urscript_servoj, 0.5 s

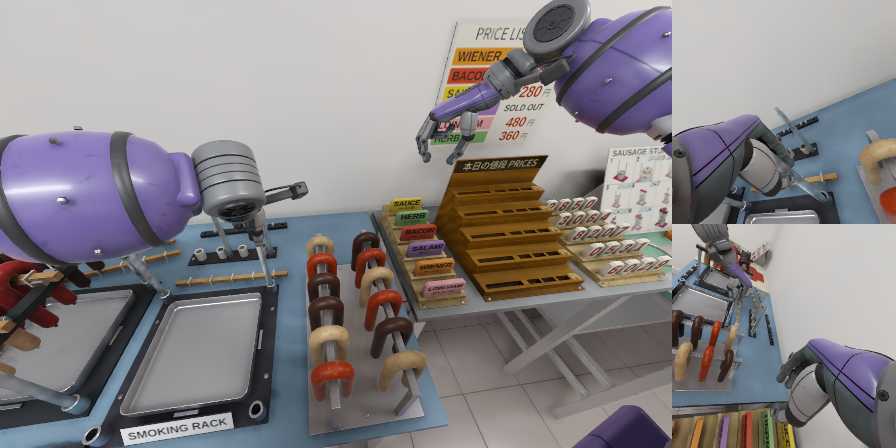R joints 128 75 -80 81 112 -81 -36, 509 -401 1116, 0 0 -100, 71 71 0, 30, tips 15 24 124, 24 70 125, 7 69 125, -10 40 66. L joints 123 21 -97 106 54 -86 93, 540 -4 993, 5 2 -100, -99 -9 -5, 5, tips 15 -36 123, 23 -54 125, 6 -57 125, -11 -43 56. Torso joints 420. Base. Camera 169 -31 1311, 71 -28 -64, -37 -93 0
servoj([2.2296, 1.3047, -1.3942, 1.4147, 1.9518, -1.4118, -0.6319]) # right
rq_move(175) # right
set_thumb([0.015, 0.024, 0.124]) # right
set_index([0.024, 0.070, 0.125]) # right
set_middle([0.007, 0.069, 0.125]) # right
set_ring([-0.010, 0.040, 0.066]) # right
servoj([2.1431, 0.3725, -1.6865, 1.8499, 0.9457, -1.4995, 1.6182]) # left
rq_move(243) # left
set_thumb([0.015, -0.036, 0.123]) # left
set_index([0.023, -0.054, 0.125]) # left
set_middle([0.006, -0.057, 0.125]) # left
set_ring([-0.011, -0.043, 0.056]) # left
set_torso([0.420])
set_base([0.000, 0.000, 0.0000])

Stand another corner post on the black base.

set_thumb([0.015, 0.025, 0.124]) # right
set_index([0.024, 0.070, 0.126]) # right
set_ring([-0.010, 0.041, 0.066]) # right
servoj([2.1342, 0.3815, -1.6993, 1.8860, 0.8852, -1.5011, 1.6606]) # left
rq_move(255) # left
set_thumb([0.015, -0.050, 0.118]) # left
set_index([0.022, -0.047, 0.122]) # left
set_middle([0.005, -0.047, 0.120]) # left
set_ring([-0.010, -0.042, 0.056]) # left
